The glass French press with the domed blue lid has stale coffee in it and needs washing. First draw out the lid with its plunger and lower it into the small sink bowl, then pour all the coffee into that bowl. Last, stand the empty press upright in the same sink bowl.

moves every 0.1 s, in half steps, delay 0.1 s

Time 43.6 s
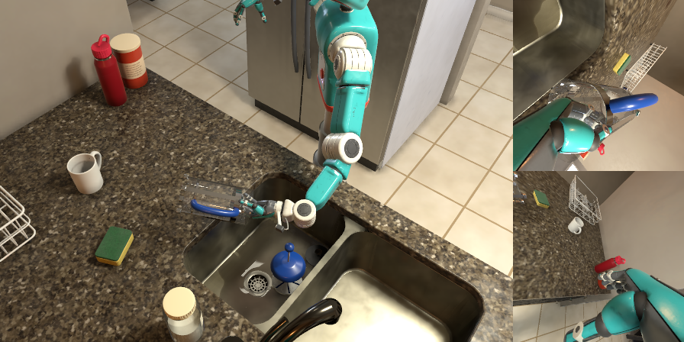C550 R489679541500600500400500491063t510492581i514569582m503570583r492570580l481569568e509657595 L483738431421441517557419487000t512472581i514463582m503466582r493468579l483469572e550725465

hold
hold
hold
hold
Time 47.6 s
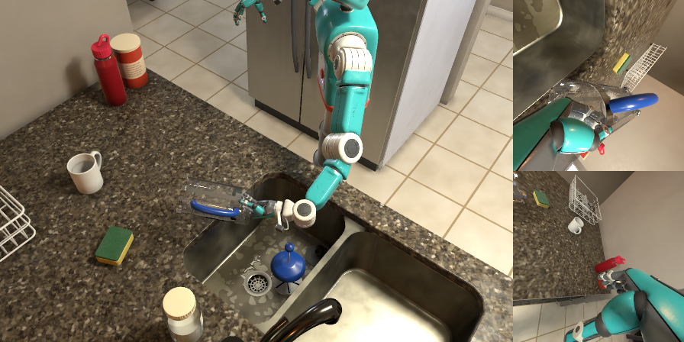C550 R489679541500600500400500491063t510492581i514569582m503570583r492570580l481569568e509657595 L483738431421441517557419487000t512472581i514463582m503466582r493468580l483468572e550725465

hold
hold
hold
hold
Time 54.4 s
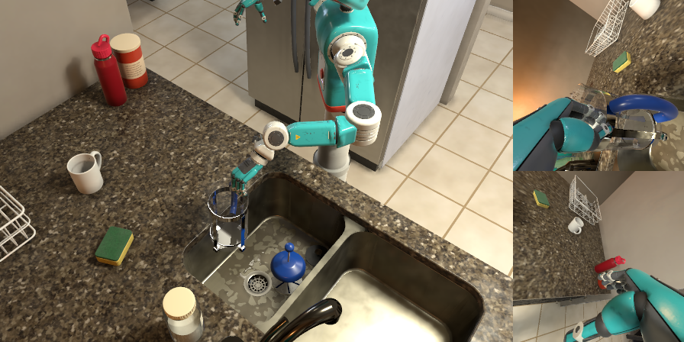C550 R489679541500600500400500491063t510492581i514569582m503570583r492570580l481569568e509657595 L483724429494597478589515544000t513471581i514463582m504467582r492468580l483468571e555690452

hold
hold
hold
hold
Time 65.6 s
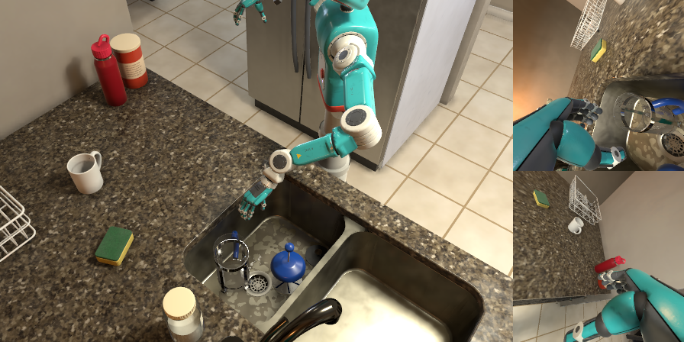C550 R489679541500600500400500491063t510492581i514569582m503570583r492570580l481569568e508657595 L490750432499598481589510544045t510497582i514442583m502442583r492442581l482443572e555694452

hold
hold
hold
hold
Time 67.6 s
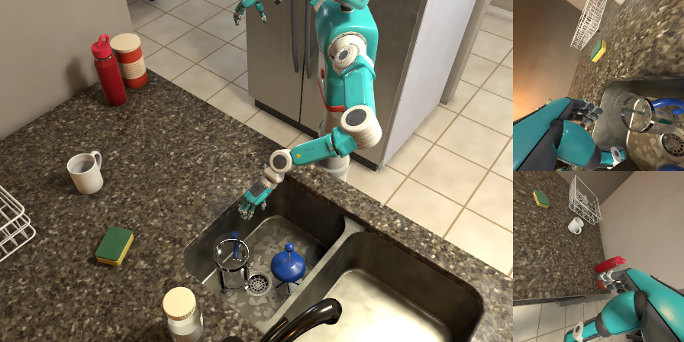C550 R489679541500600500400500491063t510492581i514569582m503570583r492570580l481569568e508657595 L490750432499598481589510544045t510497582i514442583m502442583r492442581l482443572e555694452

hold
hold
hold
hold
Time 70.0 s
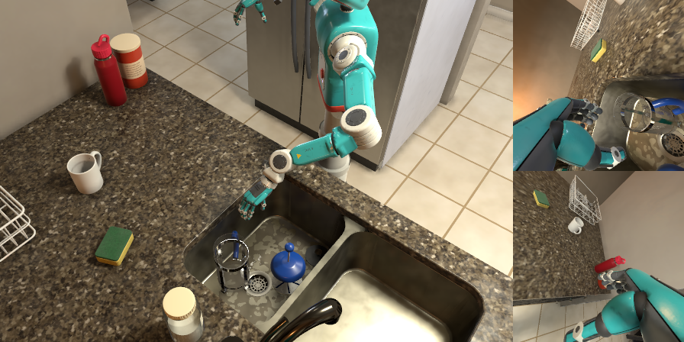C550 R489679541500600500400500491063t510492581i514569582m503570583r492570580l481569568e508657595 L490750432499598481589510544045t510497582i514442583m502442583r492442581l482443572e555694452

hold
hold
hold
hold
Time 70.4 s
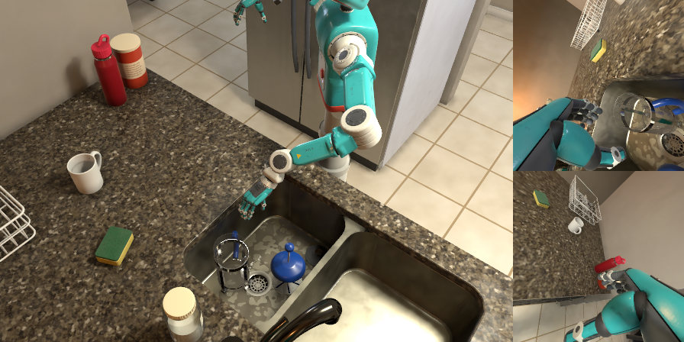C550 R489679541500600500400500491063t510492581i514569582m503570583r492570580l481569568e508657595 L490750432499598481589510544045t510497582i514442583m502442583r492442581l482443572e555694452

hold
hold
hold
hold
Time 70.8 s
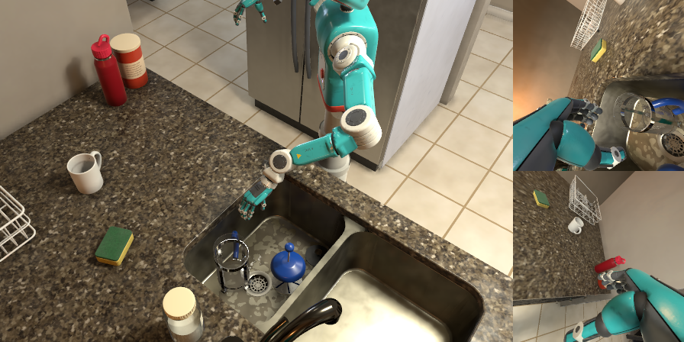C550 R489679541500600500400500491063t510492581i514569582m503570583r492570580l481569568e508657595 L490750432499598481589510544045t510497582i514442583m502442583r492442581l482443572e555694452

hold
hold
hold
hold
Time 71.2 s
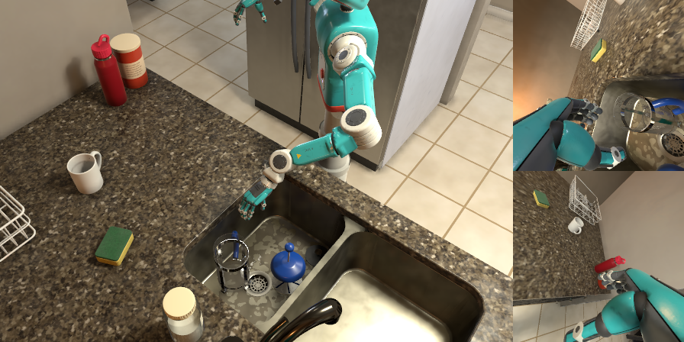C550 R489679541500600500400500491063t510492581i514569582m503570583r492570580l481569568e508657595 L490750432499598481589510544045t510497582i514442583m502442583r492442581l482443572e555694452

hold
hold
hold
hold
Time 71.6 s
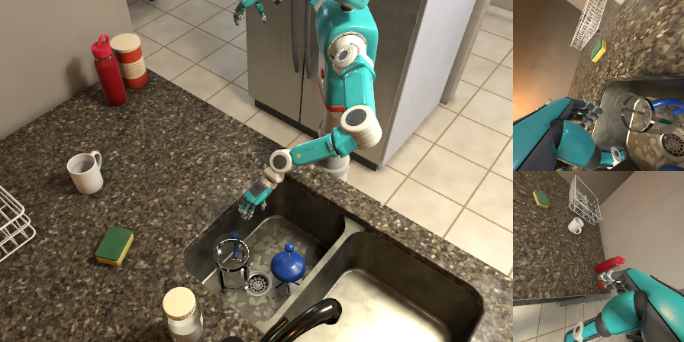C550 R489679541500600500400500491063t510492581i514569582m503570583r492570580l481569568e508657595 L490750432499598481589510544045t510497582i514442583m502442583r492442581l482443572e555694452

hold
hold
hold
hold
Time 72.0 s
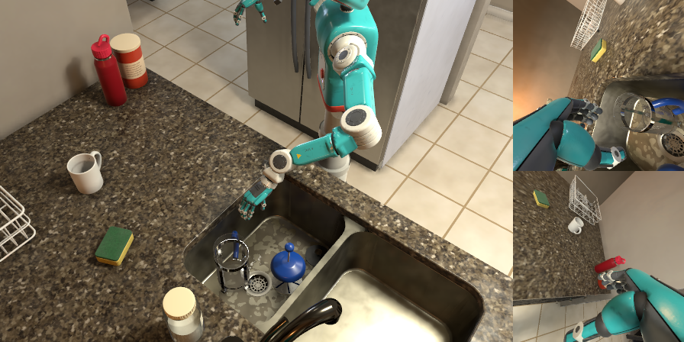C550 R489679541500600500400500491063t510492581i514569582m503570583r492570580l481569568e508657595 L490750432499598481589510544045t510497582i514442583m502442583r492442581l482443572e555694452

done
